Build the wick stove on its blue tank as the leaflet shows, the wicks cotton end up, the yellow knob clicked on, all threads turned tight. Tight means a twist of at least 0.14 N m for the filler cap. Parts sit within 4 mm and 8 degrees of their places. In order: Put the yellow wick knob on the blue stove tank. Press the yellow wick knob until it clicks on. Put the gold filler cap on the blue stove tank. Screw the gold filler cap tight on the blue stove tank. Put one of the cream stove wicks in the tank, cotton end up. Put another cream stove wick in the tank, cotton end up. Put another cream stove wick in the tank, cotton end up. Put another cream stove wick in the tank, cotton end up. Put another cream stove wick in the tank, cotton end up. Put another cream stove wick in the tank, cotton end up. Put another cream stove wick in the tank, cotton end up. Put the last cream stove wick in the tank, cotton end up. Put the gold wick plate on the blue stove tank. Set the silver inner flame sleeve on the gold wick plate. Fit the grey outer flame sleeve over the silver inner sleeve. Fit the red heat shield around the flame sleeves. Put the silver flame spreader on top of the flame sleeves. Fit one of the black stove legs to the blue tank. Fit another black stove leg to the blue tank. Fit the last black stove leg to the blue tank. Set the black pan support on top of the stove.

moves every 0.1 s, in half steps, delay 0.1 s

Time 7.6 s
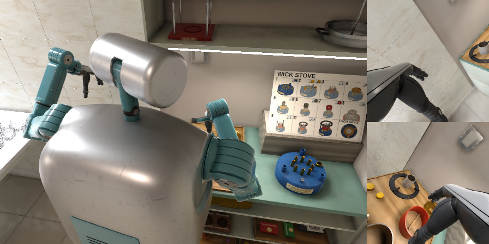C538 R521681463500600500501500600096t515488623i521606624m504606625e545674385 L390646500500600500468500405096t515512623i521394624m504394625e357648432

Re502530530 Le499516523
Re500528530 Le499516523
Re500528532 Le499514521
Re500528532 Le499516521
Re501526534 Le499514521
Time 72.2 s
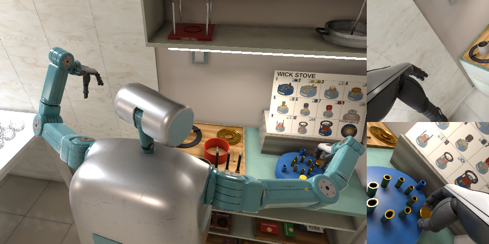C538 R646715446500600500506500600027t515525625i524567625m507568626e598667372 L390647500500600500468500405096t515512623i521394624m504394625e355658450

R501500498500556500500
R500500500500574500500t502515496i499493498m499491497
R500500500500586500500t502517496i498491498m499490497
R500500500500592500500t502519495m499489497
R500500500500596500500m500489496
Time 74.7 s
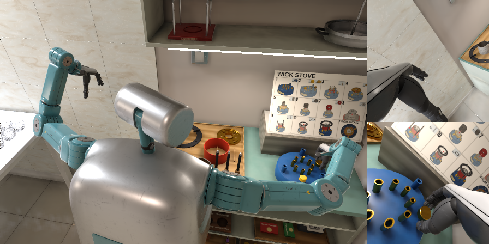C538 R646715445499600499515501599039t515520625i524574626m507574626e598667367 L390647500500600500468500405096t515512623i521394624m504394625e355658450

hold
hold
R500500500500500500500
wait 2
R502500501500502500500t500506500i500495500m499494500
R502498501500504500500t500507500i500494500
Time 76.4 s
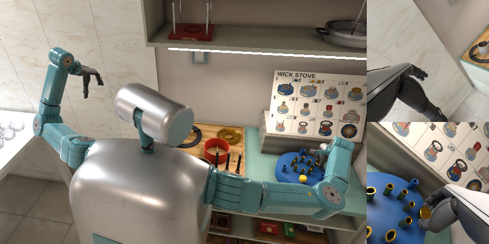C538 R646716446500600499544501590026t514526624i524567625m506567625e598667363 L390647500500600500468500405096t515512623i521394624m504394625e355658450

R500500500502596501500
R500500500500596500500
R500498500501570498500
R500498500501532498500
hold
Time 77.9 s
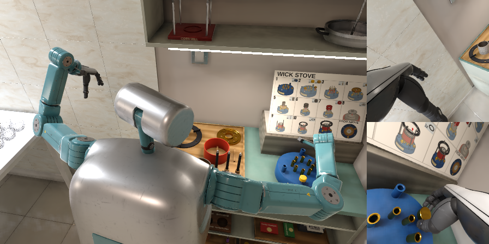C538 R646715446500600499577501564035t515522624i524572625m506571626e598669365 L390647500500600500468500405096t515512623i521394624m504394625e355658449

R500500500502414501500t500499500
R502500501502414501500
R502500501500414500500
R497500501500438500500
R497500501500470500500
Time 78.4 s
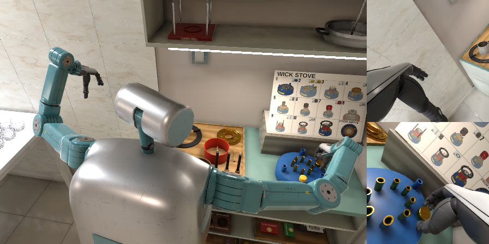C538 R646715446499600500507500600038t515520624i524573625m506574626e597669372 L390647500500600500468500405096t515512623i521394624m504394625e355658449

hold
hold
R499502502501502498500t500502500i500499500m500498500
R497502501501504498500t500506500i500494500m500494500
Ri500490500
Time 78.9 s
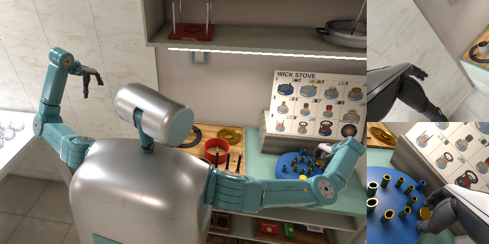C538 R646716446500600500504500600037t515521624i524572625m506573626e597668373 L390647500500600500468500405096t515512623i521394624m504394625e355658449

R501500498500504500500t500505500i500495500m500494500
R500500500500506500500t500501500i499500500m500498499
R500500500500512500500t501508498i499498499m500496498
R501500498500522500500t501515496i499494498m500493497
R501500498500536500500t501514497m500494498
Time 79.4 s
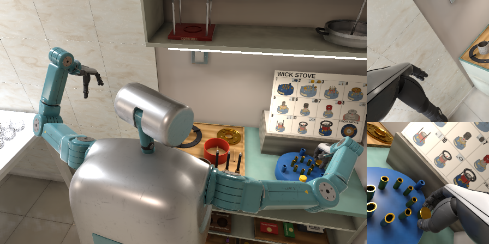C538 R646716446500600500512500599028t515525624i524567625m506568625e597669370 L390647500500600500468500405096t515512623i521394624m504394625e355658449

R500500500500556500500i499493499m500493498
R500500500500572500500
R500500500500586500500t502514496i498492498m500492497e497512484
R500502500502596501500t502516496i498491498m500491497
R500500500503588499500t502518495i498490497m500490497
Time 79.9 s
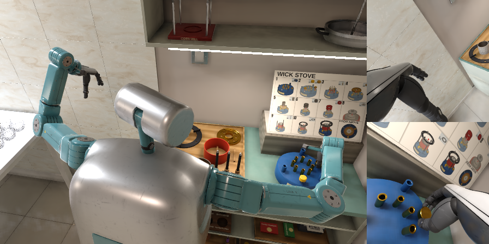C538 R646716446500600499567500574027t515526624i524567626m506568625e598669363 L390647500500600500468500405096t515512623i521394624m504394625e355658449

R500500500501562498500
R500500500500542500500
R501500498500534500500t502515496i499492498m499492497
R501500498500524500500t502512497i499493498m499493497
R501500498500512500500
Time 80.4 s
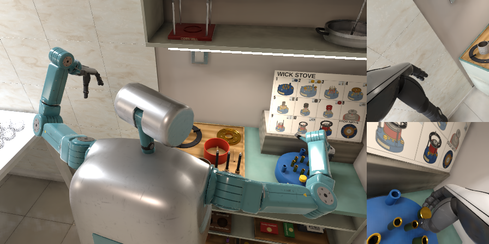C538 R646716446501600500594499534026t514526624i524567625m506568626e596673368 L390647500500600500468500405096t515512623i521394624m504394625e355658450

Rt503514496m500492497
Rt503516496i499492498m500491497
Rt503518495i498491498
Rt501509498i499495499m500495499
R501500498499498502500t500499500i499500500m499500500
R501500498499492502500i500501500m500501500
R501500498500488500500t500498500i500502500m500502500
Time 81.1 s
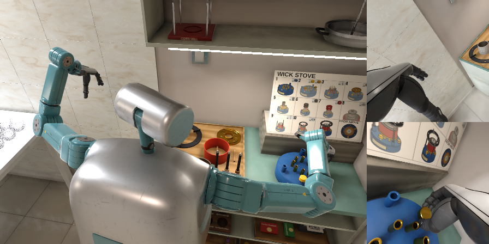C538 R646716446500600500595499532028t514525624i524567626m507569626e596673369 L390647500500600500468500405096t515512623i521394624m504394625e355658450

R500500500500480500500t500498500i500502500m500502500
R500500500500470500500t500497500i500502500m500503500
R500500500500450500500t500497500i500503500m500503500
R500500500500426500500i500503500
R500500500500412500500
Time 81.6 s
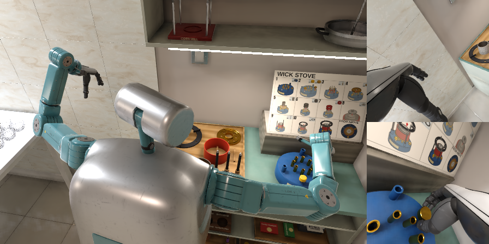C538 R646716446500600500584500554035t515522624i524571626m506572626e597672365 L390647500500600500468500405096t515512623i521394624m504394625e355658450

R500498500500408500500
R502498501500410500500
R502500501500412500500
R500500500500418500500
R497500501500448500500
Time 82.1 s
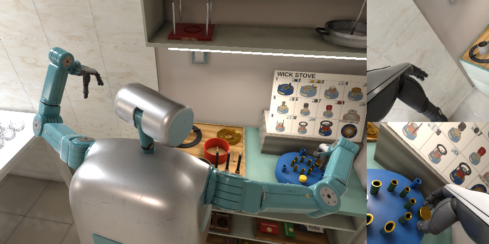C538 R646716446500600499518500598038t515521624i524573626m506573626e597670369 L390647500500600500468500405096t515512623i521394624m504394625e355658450

hold
hold
hold
hold
R500500500t501501500i499498500m500499500
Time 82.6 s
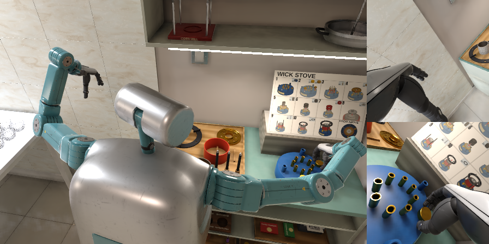C538 R646716446500600500496500600038t515521624i524573626m506573626e596669376 L390647500500600500468500405096t515512623i521394624m504394625e355658450

R500498500502502501500t501506500i499494500m500494500
Ri500494500
R500500500500502500500i500494500m500494500
R500500500500504500500t500501500i500498499m500498499
R500500500500508500500t500507498i499496498m500496498
R500500500500512500500t501515496i499493498m500493497
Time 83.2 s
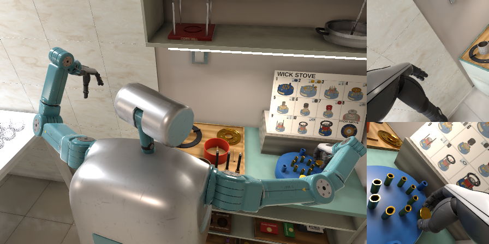C538 R646716446500600500498500600029t515524625i524567626m506568626e596669375 L390647500500600500468500405096t515512623i521394624m504394625e355658450

R501500498500522500500t502519495i499491498m500491497
R503500499500532500500
R502500501500534500500i499491498m499491497
R502500501500532500500
R502500501500532500500
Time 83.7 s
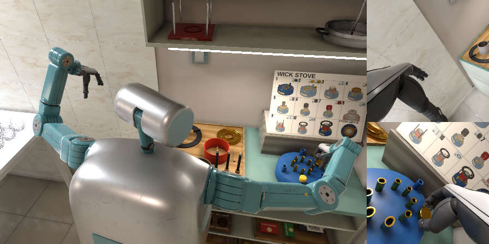C538 R646716446500600500519500598027t513526624i524566625m507568625e597671368 L390647500500600500468500405096t515512623i521394624m504394625e355658450

R502500501500532500500
R503500499502532501500t506518495i498492498
R503498499502532501500
R503500499500526500500
R503500499498516499500
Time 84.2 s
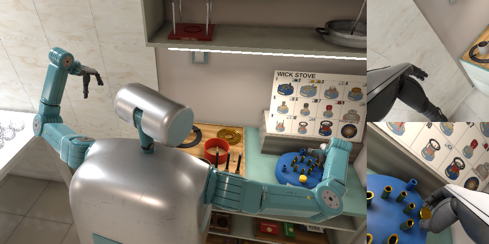C538 R646716446500600501546500589026t512526624i525566625m506568625e598670363 L390647500500600500468500405096t515512623i521394624m504394625e355658450

R503498499500512500500t508518496
R500500500500498500500
Rt509518495
hold
hold
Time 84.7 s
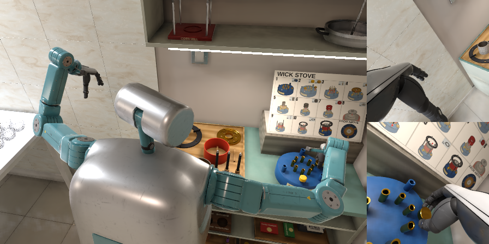C538 R646716446500600500550500586026t513526624i525566625m506568625e598670363 L390647500500600500468500405096t515512623i521394624m504394625e355658450

hold
Rt507514497i498493498m500493498
R500498500t502505499i499498499m500497499
Rt500499500i500501500m500501500
R500496500t500499500i500501500m500501500
R500486500t501498500i500502500m500502500
R500474500t501498500i500502500m500502500
R500470500t501495500i500506500m500505500
R501476498t501496500m500503500
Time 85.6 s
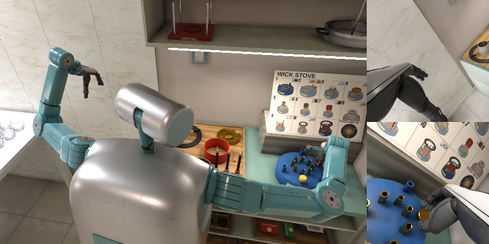C538 R646712446500600500551500586033t513523624i525569625m506571626e598669363 L390647500500600500468500405096t515512623i521394624m504394625e355658450

R500488500t501498500i499504500
R500496500
Rt501500500
hold
R497496501t501503500i500497500m500496499
R485476507500498500500t501505500i500495500m500494499
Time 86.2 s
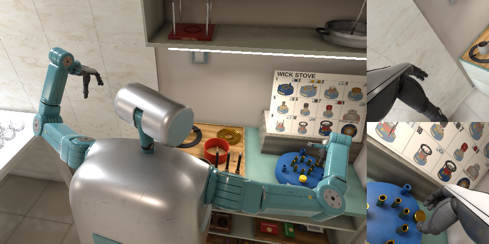C538 R646709446500600500551500586039t515520624i524574625m507574626e598668363 L390647500500600500468500405096t515512623i521394624m504394625e355658450

R468454514500494500500i500495500
R442444522500492500500t500504500i500495500m500495500
R421446528500490500500t500503500i500495500m500496500
R407456531500488500500t500503500i500496500
R401464529499488502500t500504500
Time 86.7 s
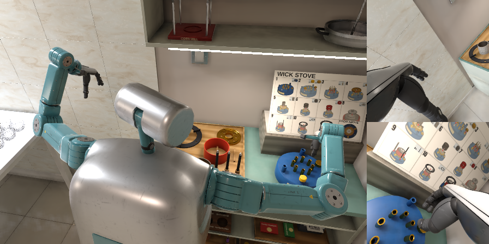C538 R634699450500600501546499589026t515525624i524567626m506566625e599666362 L390647500500600500468500405096t515512623i521394624m504394625e355658450

R397472528499488502500i500498500m500499500
R396476526499488502500t501510498i499494499m500495499
R395482523500488500500t500501500i500499500m500499500
R393486522500490500500i500501500m500501501
R392488520499490502500
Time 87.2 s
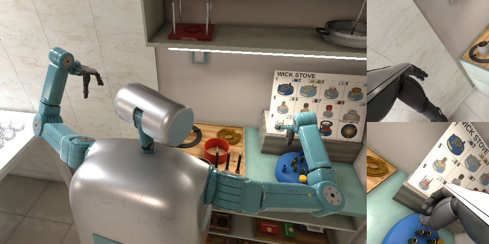C538 R607691457500600500536500593014t516533623i523561625m506562624e598667366 L390647500500600500468500405096t515512623i521394624m504394625e355658450

R392490518499488502500e495508534
R392494514499488502500i500501500e492510535
R390498511499488502500
R391500509500488500500
R391502509500488500500
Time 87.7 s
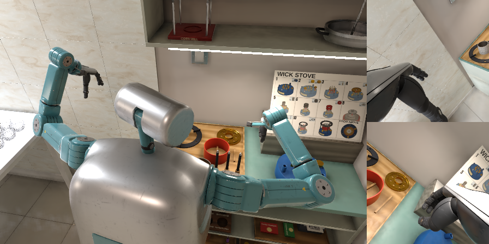C538 R578689461500600500527500596020t515530624i524564625m506564626e596670376 L390646500500600500468500405096t515512623i521394624m504394625e355658449

R391506505499488502500
R390510500499490502500
R391512498500490500500
R391514498500488500500
R392518495499488502500
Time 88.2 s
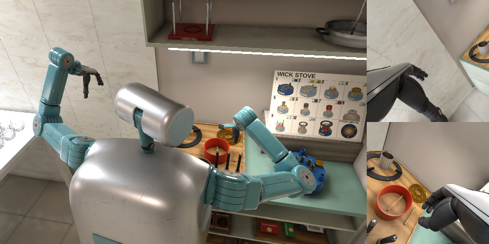C538 R548691462500600500517500599020t515530624i524564625m506564626e589677390 L390647500500600500468500405096t515512623i521394624m504394625e355658449

R393520493499488502500
R393524491500488500500
R394528487500488500500e455510552
R396534483500490500500e458502547
R398538482500490500500e452512543
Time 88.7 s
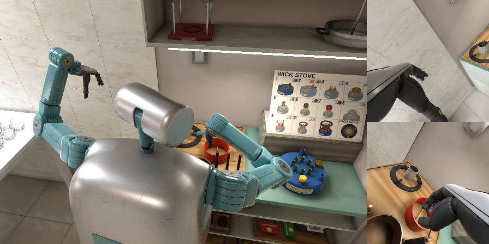C538 R517698459500600500505500600020t515530624i524564625m506564626e574682408 L390647500500600500468500405096t515512623i521394624m504394625e355658450

R403546481499488502500e444528534
R412554480499488502500
R434556482500490500500
R458550488500492500500
R481530494
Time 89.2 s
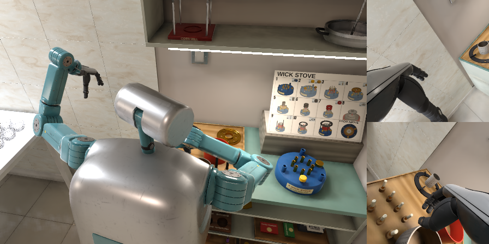C538 R496710454500600500496500600020t515530624i524564625m506564626e563689413 L390647500500600500468500405096t515512623i521394624m504394625e355658450

R494512498
R500502500
hold
R500502500t500502500i500497500m500497500
R500514500t500504500i500495500m500494500
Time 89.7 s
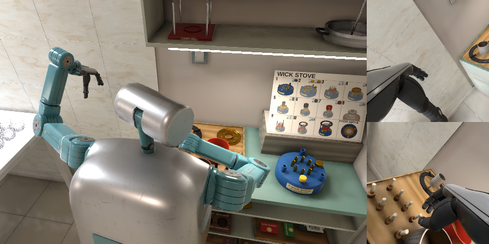C538 R493714454500600500494500600020t515530624i524564625m506564626e562691412 L390647500500600500468500405096t515512623i521394624m504394625e355658450

R500526500t500504500i500495500
R500530500t500504500i500495500m500494500
R498526499502500501500t500504500i500495500m500494500
R498516499t500504500i500495500m500494500
R500506500t500504500i500494500m500494499
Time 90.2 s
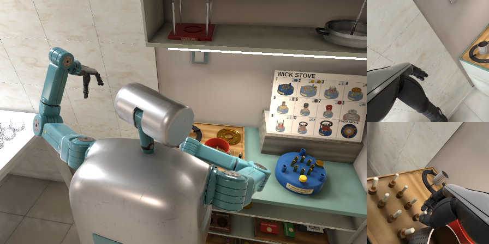C538 R493720454500600501494499600004t516536624i524556626m507554626e562694409 L390647500500600500468500405096t515512623i521394624m504394625e355658450

Rt499504500i500494500
Rt500500499i500499499m500499499
Rt500502499i499499499
Rm500499499
Rt500504500i500497500m500497500
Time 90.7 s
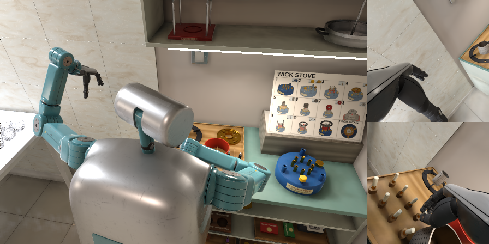C538 R493720454500600501494499600001t515537624i524554626m507552625e562694409 L390647500500600500468500405096t515512623i521394624m504394625e355658450

R500496500t500503500i500497499
R500472500
R500442500e495472526
R500422500e495458539
R504414501e504434544
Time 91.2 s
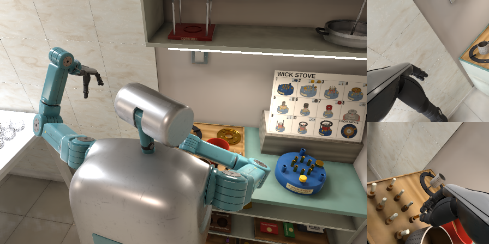C538 R493712454500600501494499600000t515537625i524552625m507551626e562691412 L390646500500600500468500405096t515512623i521394624m504394625e355658450

R523420506e533410533
R551430511498498499500e561400508
R580452515e580430470
R600470517499498502500e585464438
R609482516500496500500e582480420
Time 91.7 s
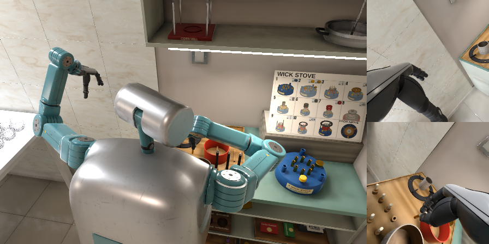C538 R509694457499600500493500600000t515537625i524552625m507551626e577670412 L390647500500600500468500405096t515512623i521394624m504394625e355658450

R612488513
R611492509500498500500
R612494507500498500500e552494410
R613494503500498500500
R612496500500498500500
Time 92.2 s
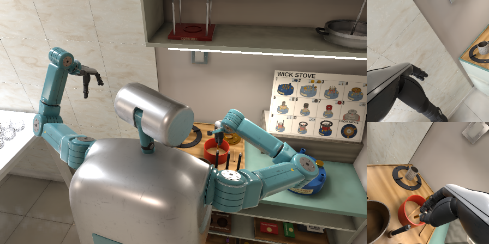C538 R539691459499600500490500600000t515537625i524552625m507551626e593666388 L390646500500600500468500405096t515512623i521394624m504394625e355658449

R613496497500496500500
R612496494
R611498492501498498500
R611498490501498498500
R611498485500498500500
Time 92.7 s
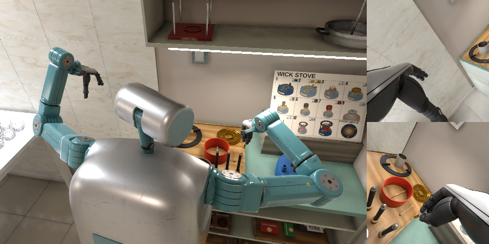C538 R568691458500600501488499599000t515537625i524552625m507551626e599661369 L390647500500600500468500405096t515512623i521394624m504394625e355658449

R612498481500498500500
R611500479500496500500
R610498476
R608500474499498497500
R607500471499498497500
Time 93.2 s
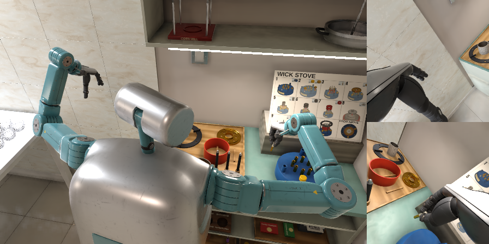C538 R595690453499600501485499599000t515537625i524552625m507551626e600657359 L390647500500600500468500405096t515512623i521394624m504394625e355658449

R608500467500496500500
R607500465500496500500
R604502462
R598504460499498497500
R585506462
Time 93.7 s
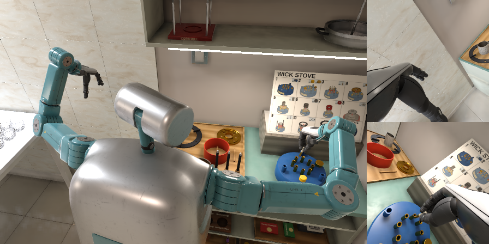C538 R624690443499600501483499599000t515537625i524552625m507551626e600656357 L390647500500600500468500405096t515512623i521394624m504394625e355658449

R564506469501498498500
R536504483
hold
R500500500498500499500
hold
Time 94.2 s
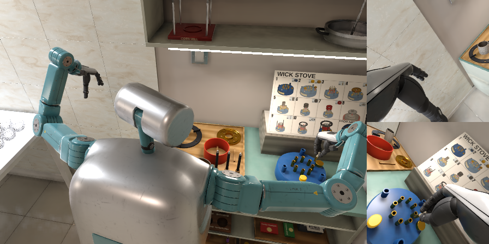C538 R635691438500600501481499598000t515537625i524552625m507551626e600657360 L390647500500600500468500405096t515512623i521394624m504394625e355658449

hold
R502518501e501498498
R504534499
R504536499
R502532501
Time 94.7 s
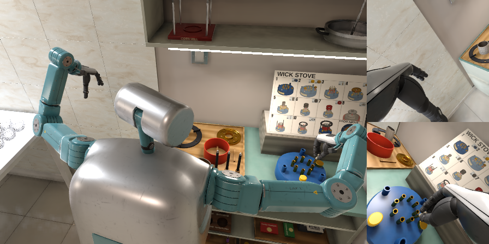C538 R636696438500600500481500598000t515537625i524552625m507551626e600657360 L390647500500600500468500405096t515512623i521394624m504394625e355658449

R499530502
R497532501
R497536501
R496538501
R497524501
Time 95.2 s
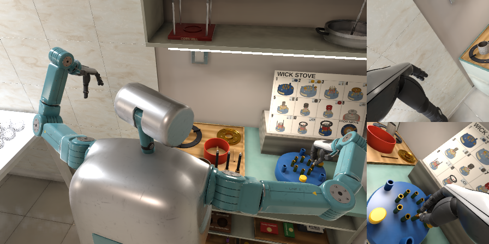C538 R635705438500600500482499598000t515537625i524552625m507551626e600659359 L390647500500600500468500405096t515512623i521394624m504394625e355658449

hold
hold
R500500500t500503499
R500498500t500501499i500502500m500502499
Rt500496499i500508500m500509500
R500494500t500492500i501510501m501514501
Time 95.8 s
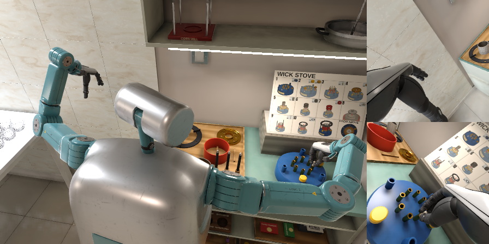C538 R635706439500600500481500598000t515537624i524554625m507552625e600660359 L390647500500600500468500405096t515512623i521394624m504394625e355658449

R500476500i501510500m500512500
R499458502i499506500
R487450513
R473456524500498500500
R455474538
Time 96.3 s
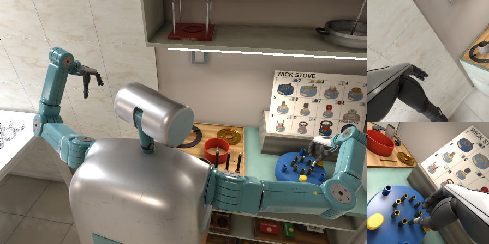C538 R632697441500600501481499598020t515529624i523565625m507565625e600658360 L390646500500600500468500405096t515512623i521394624m504394625e355658449

R439492547500498500500
R424506554
R412512559500498500500m500499500e500508519
R404514558499496502500e499508523
R403510555
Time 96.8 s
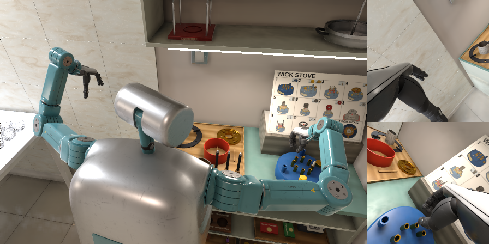C538 R614697454500600500479500598020t515529625i523565625m507565625e600659363 L390647500500600500468500405096t515512623i521394624m504394625e355658450

R400510550502498501500
R398508543500496500500
R396508538
R395506536500498500500
R392508531502498501500
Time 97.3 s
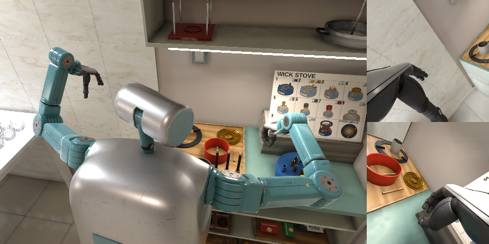C538 R587700466500600500477500597020t515529625i523565625m507564625e599663372 L390647500500600500468500405096t515512623i521394624m504394625e355658450

R392506526502496501500
R389508521
R389508515500498500500e484514545
R389508510500498500500e482514547
R389508504500496500500e477518549
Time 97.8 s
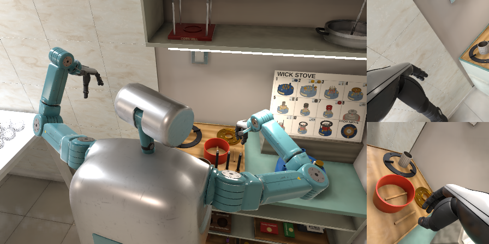C538 R554702471500600500475500597020t515529625i523565625m507564625e594669385 L390647500500600500468500405096t515512623i521394624m504394625e355658450

R388510500e472520550
R389512496499496502500
R391512492
R390512488500498500500
R389512483500498500500
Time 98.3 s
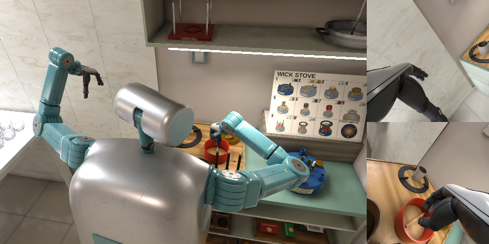C538 R528705470500600500472500596020t515529625i523565625m507564625e587674396 L390647500500600500468500405096t515512623i521394624m504394625e355658449

R390514477500496500500
R391514471500496500500
R395516466
R397518460500498500500e440522545
R402522458500496500500
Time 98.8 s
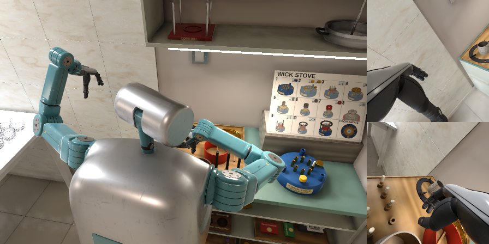C538 R499709463500600500470500595020t515529625i523565625m507564625e573681410 L390647500500600500468500405096t515512623i521394624m504394625e355658449

R420526462
R443526470
R470516483
hold
R500502500
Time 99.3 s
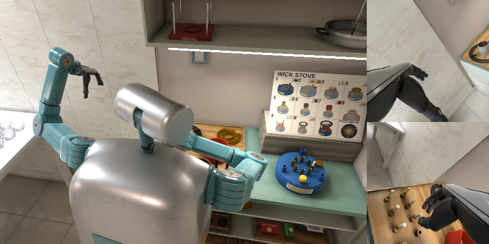C538 R483714455500600500469500595020t515529625i523565625m507564625e560686416 L390647500500600500468500405096t515512623i521394624m504394625e355658450

hold
R500502500t500503500i500497500m500498500
R499514502t500506500i500495500m500496500
R497526503i500495500m500496500
R497530501t500505500i500495500m500495500
R499524502t500505500i500495500m500495500
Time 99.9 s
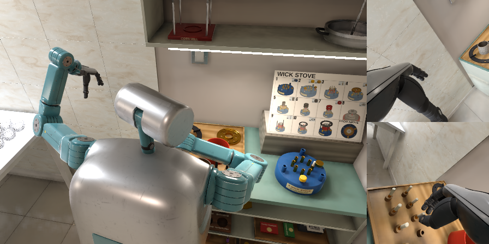C538 R483718455500600500469500595011t515534625i523560626m507560625e560688416 L390647500500600500468500405096t515512623i521394624m504394625e355658450

R500516500t500505500i500495500m500495500
Rt500505500i500494500m500495500
R500500500t500505500i500494500m500495500
Rt500502499i500498499m500499500
Rt500503498
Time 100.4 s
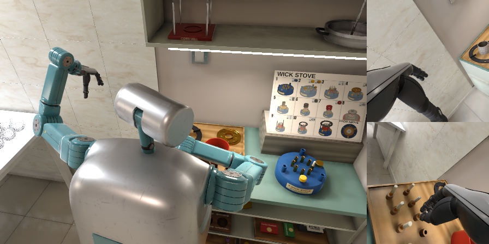C538 R483720455500600500469500595000t515539625i524554626m507554626e560690414 L390647500500600500468500405096t515512623i521394624m504394625e355658450

hold
hold
R500496500
R502472501
R504442501
